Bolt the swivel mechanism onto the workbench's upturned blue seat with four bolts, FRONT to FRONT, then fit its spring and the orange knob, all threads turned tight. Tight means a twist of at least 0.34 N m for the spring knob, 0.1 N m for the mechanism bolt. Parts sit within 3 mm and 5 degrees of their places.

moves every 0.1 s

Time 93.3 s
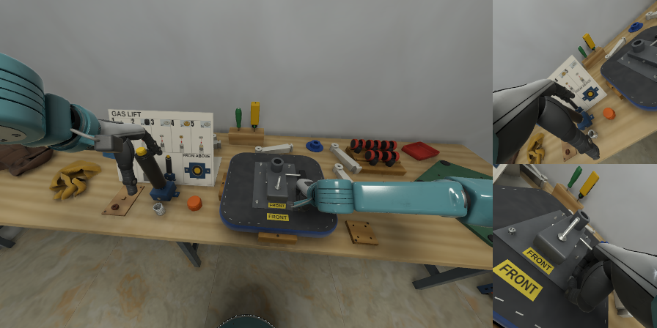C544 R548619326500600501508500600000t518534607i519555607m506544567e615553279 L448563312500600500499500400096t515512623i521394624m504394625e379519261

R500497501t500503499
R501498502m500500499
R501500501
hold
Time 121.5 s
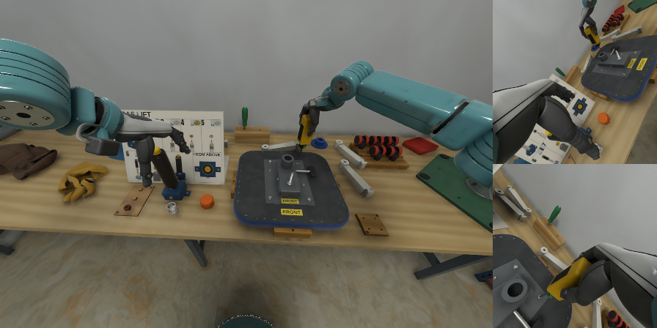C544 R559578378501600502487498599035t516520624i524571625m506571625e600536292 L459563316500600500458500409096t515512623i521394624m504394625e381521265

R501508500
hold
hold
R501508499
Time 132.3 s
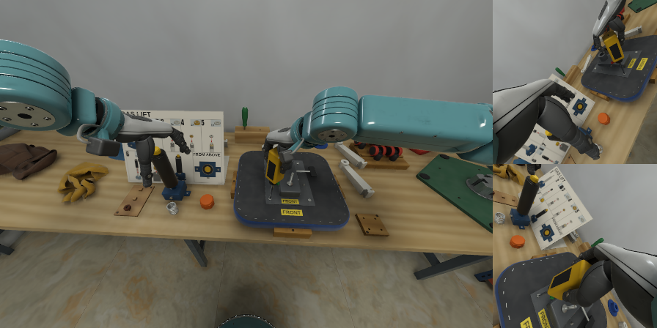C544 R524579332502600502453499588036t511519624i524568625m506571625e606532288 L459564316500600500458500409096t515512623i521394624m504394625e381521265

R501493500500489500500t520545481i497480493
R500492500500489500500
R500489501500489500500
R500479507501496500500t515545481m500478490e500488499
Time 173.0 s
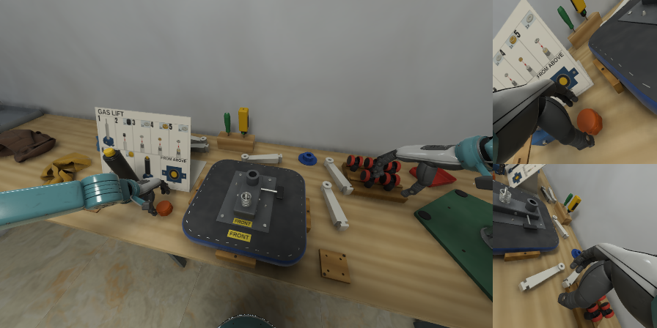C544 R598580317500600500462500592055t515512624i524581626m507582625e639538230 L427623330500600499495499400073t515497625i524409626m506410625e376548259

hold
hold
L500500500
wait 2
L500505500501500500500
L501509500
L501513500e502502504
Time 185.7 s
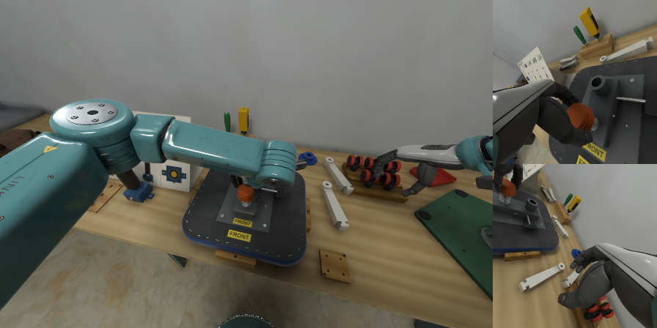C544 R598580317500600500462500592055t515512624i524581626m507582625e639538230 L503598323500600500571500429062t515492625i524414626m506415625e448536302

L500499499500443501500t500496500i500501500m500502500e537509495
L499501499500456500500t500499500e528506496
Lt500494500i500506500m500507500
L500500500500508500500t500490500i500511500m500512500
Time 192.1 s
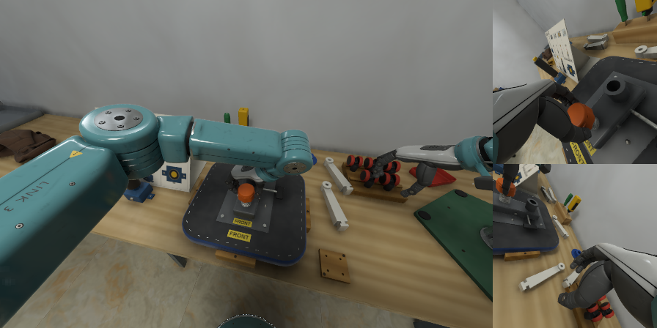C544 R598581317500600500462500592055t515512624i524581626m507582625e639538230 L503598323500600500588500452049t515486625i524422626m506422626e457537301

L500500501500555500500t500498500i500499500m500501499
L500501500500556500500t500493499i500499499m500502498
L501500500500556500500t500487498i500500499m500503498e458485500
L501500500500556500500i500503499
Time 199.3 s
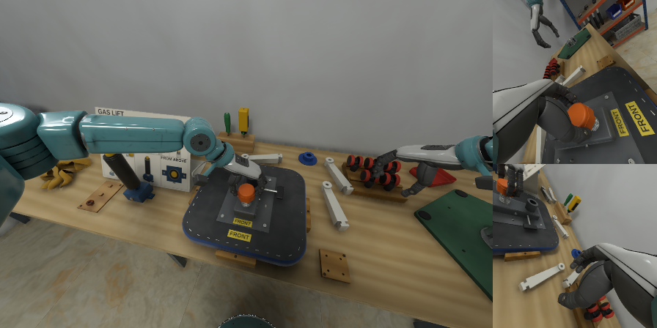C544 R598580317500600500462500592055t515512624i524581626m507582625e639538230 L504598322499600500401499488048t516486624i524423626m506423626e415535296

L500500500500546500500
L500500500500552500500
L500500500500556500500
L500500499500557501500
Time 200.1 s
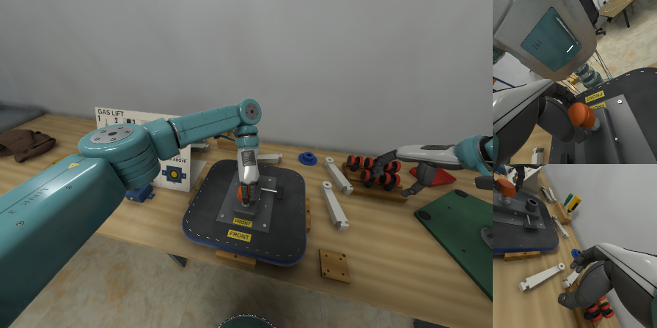C544 R598580317500600500462500592055t515512624i524581626m507582625e639538230 L504598322501600500492500600048t517486624i524422626m507423626e451545301

L500499499500528502500
L500500500500510502500
hold
hold
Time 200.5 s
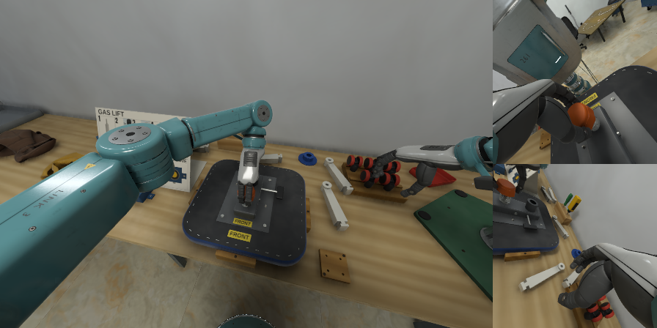C544 R598581317500600500462500592055t515512624i524581626m507582625e639538230 L504599322500600500508500600048t517486624i524423626m507423626e459545300

L500499500501497501500t498490499m500505499
L500499500500491500500t499496500i500501500m500502500
L500500500500473500500t501500500i500499500m500499500
L500500500500455500500t501501500i500499500e453503505
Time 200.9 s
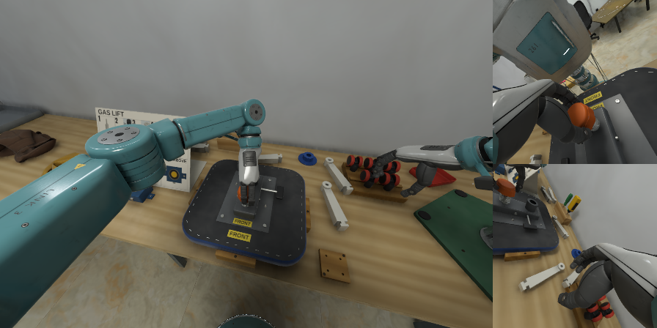C544 R598581317500600500462500592055t515512624i524581626m507582625e639538230 L503599322500600500490500600050t516487625i525422626m507422626e454545301

L500500500501445500500t501502500i500498500m500498500
L499499500500443500500t501502500i500497500m500498500
L500499500500443499500t501504500i500495500m500495500e440499493
L500500501500443499500t499505500i500494500m500493500
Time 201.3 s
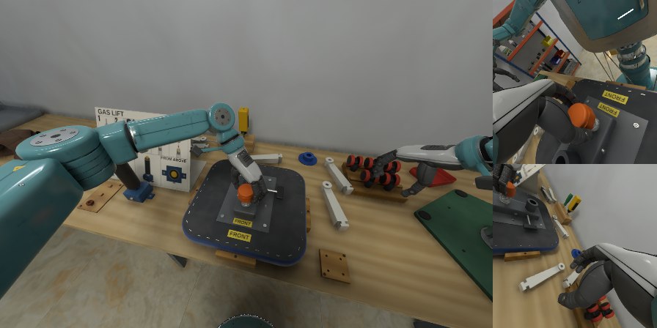C544 R598580317500600500462500592055t515512624i524581626m507582625e639538230 L504598322499600501416499554057t517490625i525418626m507418626e429546300

L500500501500446499500t499503500i499496500e455487489
L500500500500450499500t498501500e467476490
L500500500500456499500
L500500500500461499500
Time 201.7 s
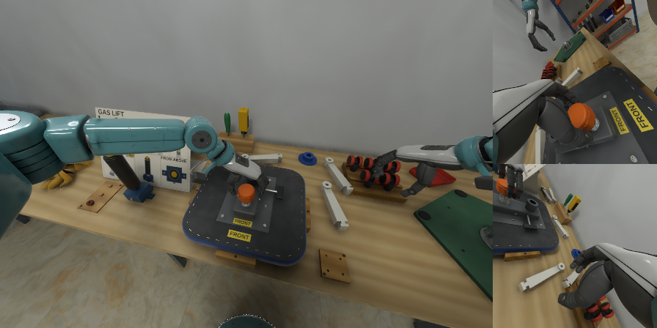C544 R598580317500600500462500592055t515512624i524581626m507582625e639538230 L504599323499600501401499488063t515492625i524415626m507414626e415537297

L500500500500464500500e498470497
L500499500500465500500m500501500
L500499499499464500500
L500500500500462499500e508499503
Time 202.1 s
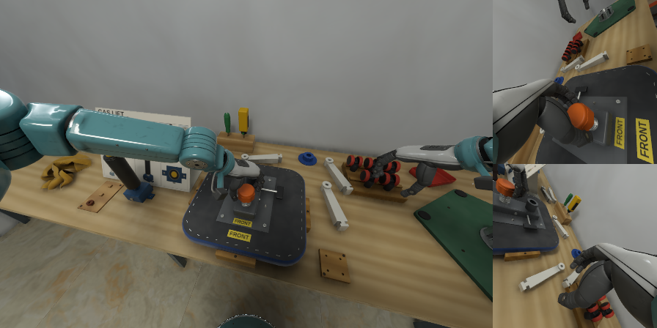C544 R598581317500600500462500592055t515512624i524581626m507582625e639538230 L503598322499600500420499441062t515492625i524415626m507415626e415529296

L500500502500459499500
L501500502500452499500
L501499501500446500500e537503511
L500499500501443500500
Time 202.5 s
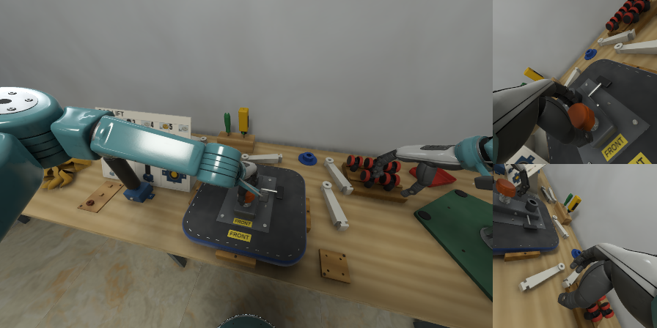C544 R598580317500600500462500592055t515512624i524581626m507582625e639538230 L504598323500600499467499405062t515492625i524415626m507415626e424531299

L500500500501442500500
L499501500500442500500e550510507
L499500500500443501500e550507503
L500500499500443501500t500496500i500501500m500503499e548502499
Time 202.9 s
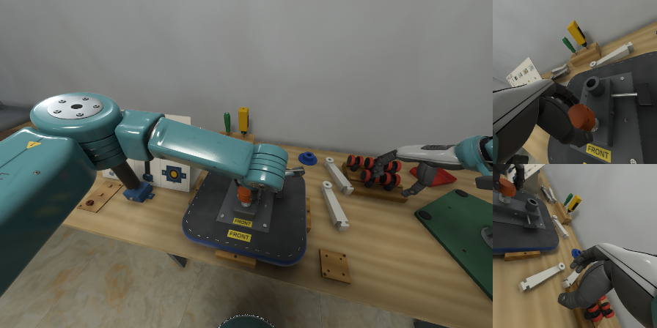C544 R598580317500600500462500592055t515512624i524581626m507582625e639538230 L503598323500600500556500417062t515492625i524415626m507415626e444534302

L501500498500452501500t500499500m500501500
L500500499t500495500i500506500m500506500
L500500500500505500500t500490500i500511500m500511500e498496500
L500500501500532500500t500489500i500511500m500512500e479482501
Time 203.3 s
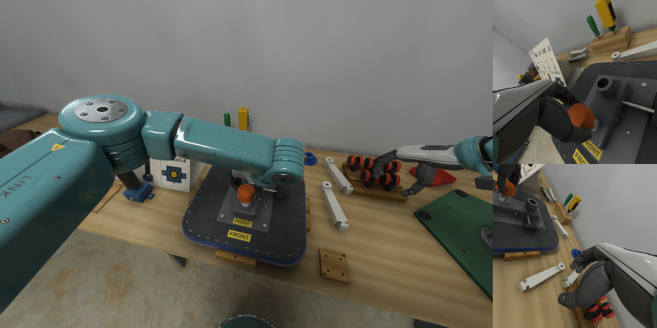C544 R598580317500600500462500592055t515512624i524581626m507582625e639538230 L503598323500600501572501431049t515486625i524422626m507422626e453534301

L500500500499549500500t500499500i500505500m500502500
L500500500499556500500t500498499i500501499m500501499
L500501500499557500500t500493499i500502499m500503498
L500500499500557500500t500488498i500504499m500505498e450493493
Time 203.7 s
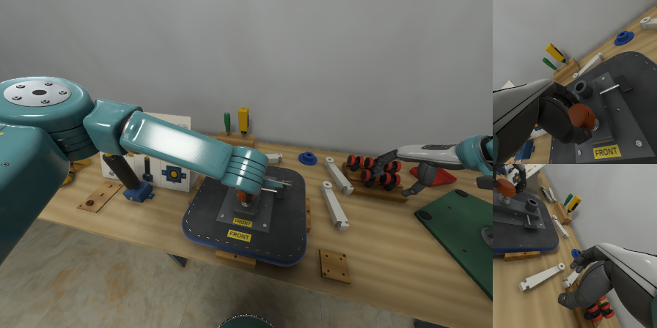C544 R598580317500600500462500592055t515512624i524581626m507582625e639538230 L503598323499600500501500400049t516487624i524423625m507423625e436528301

L500500499500557500500
L500500500500557499500t499488499i499506500m500506499
L500500500499553499500t499490499e465493489
L500500500499545500500
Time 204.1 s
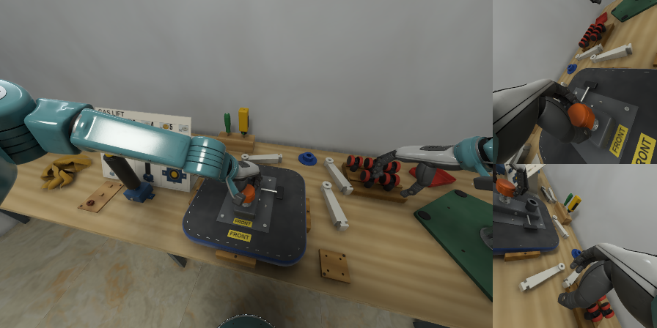C544 R598581317500600500462500592055t515512624i524581626m507582625e639538230 L504598322499600500430500429048t516485624i524423626m507422625e419526297

L500500500499537500500
L500500501499533500500
L500500501500532500500
L500500501500532500500e495522502
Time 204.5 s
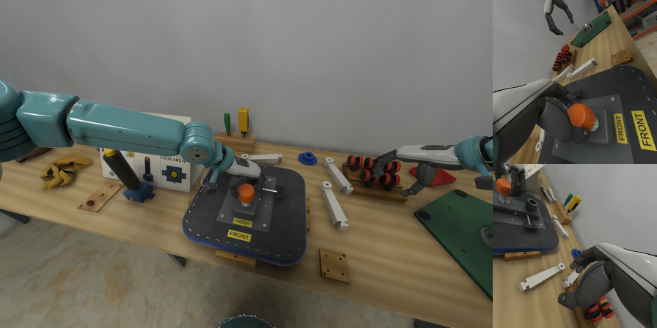C544 R598580317500600500462500592055t515512624i524581626m507582625e639538230 L504598322499600500405499470048t516486624i524423626m507423625e416524296

L500500501500532500500e494539503
L500500501500535500500e501548504
L500500501500544500500e515548506
L499500500500552500500
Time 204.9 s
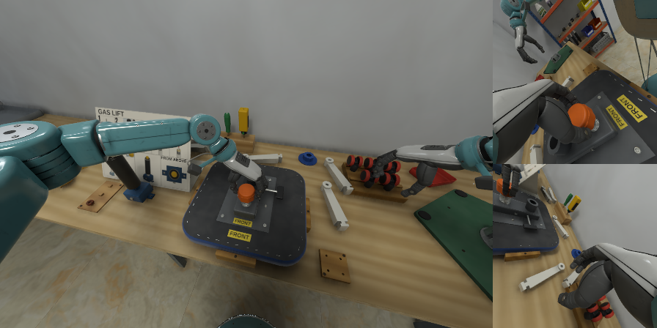C544 R598580317500600500462500592055t515512624i524581626m507582625e639538230 L504598322500600500403500526048t516486624i524424626m507423625e418542298

L499500500500556500500
L500500500500557501500
L500500500500557501500e560497508
L500500500500558501500
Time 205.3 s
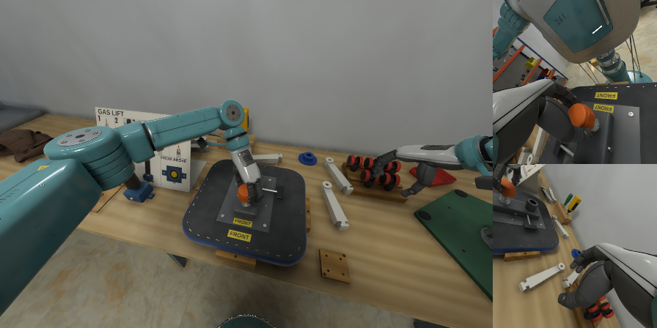C544 R598580317500600500462500592055t515512624i524581626m507582625e639538230 L504598322500600500443500582048t516486624i524423626m507423625e438547301

L500500500501558501500e563491499
L500500500501551501500
L500500500500530501500
L500500500500511501500
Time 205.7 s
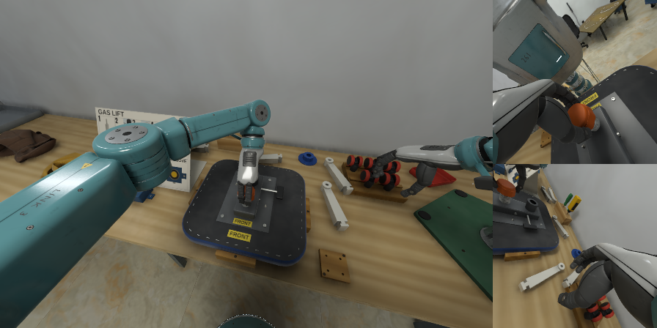C544 R598581317500600500462500592055t515512624i524581626m507582625e639538230 L503598322501600499507501600048t517486624i524423626m507423625e457545300

hold
hold
L501500500500497501500t498490499i500505499m500505499
L501500500500491501500t499495500i500502500m500502500
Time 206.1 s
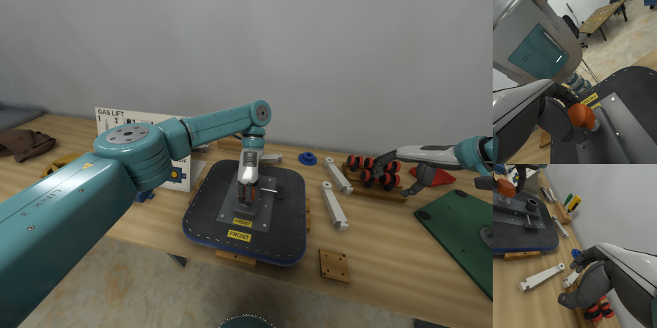C544 R598580317500600500462500592055t515512624i524581626m507582625e639538230 L503598322500600500505500600048t516486624i524423626m507423625e458545300

L501500500501473500500t500501500i500499500m500499500
L501500501501455500500e453502505
L500500501500445500500t500502500i499498500m500498500
L499499501499443500500t500502500i499498500m500498500
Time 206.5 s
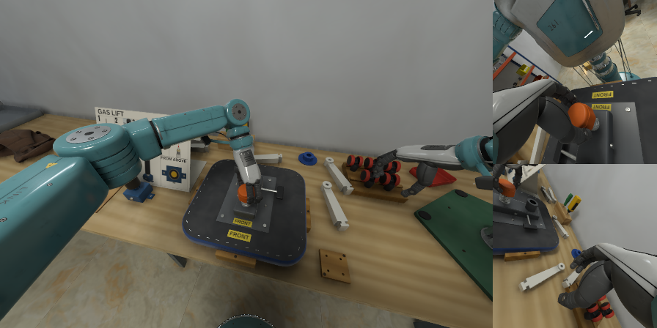C544 R598580317500600500462500592055t515512624i524581626m507582625e639538230 L504598322499600501444499583052t516488624i524421626m507421626e442545302

L500500500500443500500t500504500i500496500m500496500e441498493
L500500500500443499500t500505500i500493500m500493500
L500499500500446499500t500503500
L499499501500450499500e467476490
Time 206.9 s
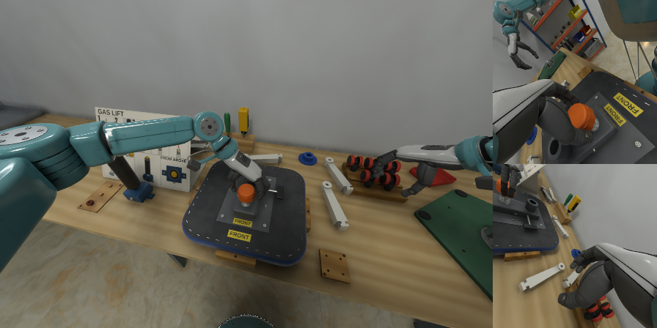C544 R598580317500600500462500592055t515512624i524581626m507582625e639538230 L504598322499600500404499527062t516492624i524415626m507415626e420543298

L500500501500456499500t499500500
L500500500500461499500
L500500499500464500500e499467497
L500499500500465500500
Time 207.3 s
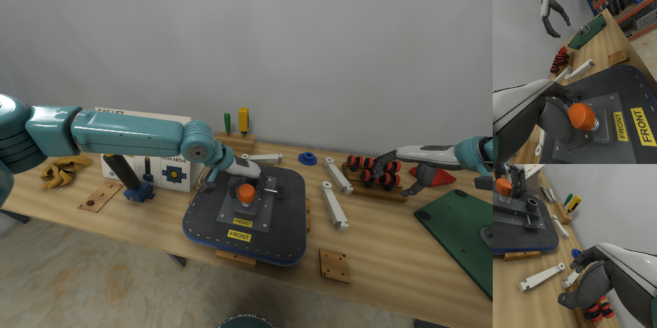C544 R598580317500600500462500592055t515512624i524581626m507582625e639538230 L503598322499600501407499463063t515493624i524414626m507414626e415531296

L500500500499464499500
L500500500500463499500
L500500501500461500500
L501499502501453500500e524504509
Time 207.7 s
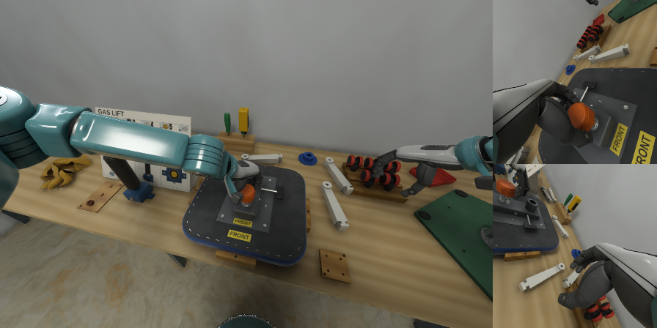C544 R598580317500600500462500592055t515512624i524581626m507582625e639538230 L503598322499600499440499420063t515493624i524414626m507414626e417529297

L501500501501446499500
L501499501501443499500e544504511
L499500500500443500500
L499500500500443501500e552506506
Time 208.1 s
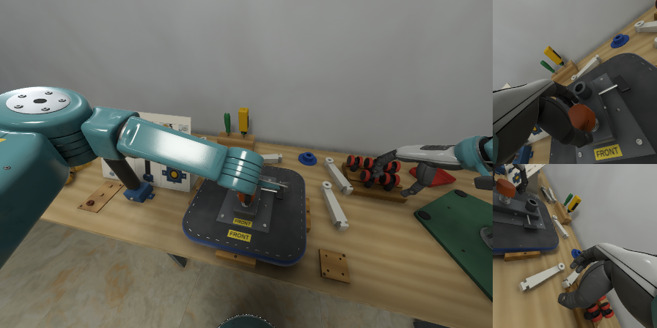C544 R598581317500600500462500592055t515512624i524581626m507582625e639538230 L503598323500600500516500401063t515493624i524414626m507414626e434531301

L500501499500442500500t500497500i500502500m499503500
L500500499500442500500i500500499m499502500e547507500
L500500499499451501500t500499500i500499500m500501500
L500500499500474501500t500495500i500503500m500505500
